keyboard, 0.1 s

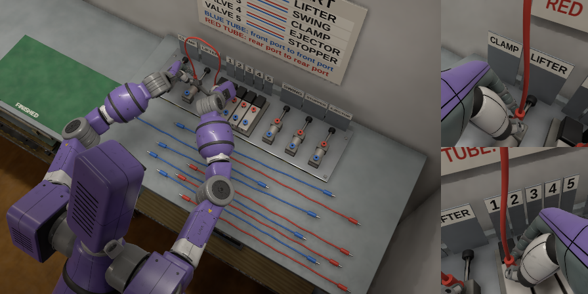R -57 1403 918, -37 76 54, 87 8 48, 1, tips 13 35 124, 16 57 124, 7 45 62, -10 43 56. L -138 1403 966, 65 75 11, 24 -7 -97, 1, tips 13 -35 124, 17 -56 125, 7 -45 63, -10 -44 56. Base. Camera 1482, -3 90 44, 100 3 0

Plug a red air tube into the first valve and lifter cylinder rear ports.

R> r1 x1 L> r1 x1
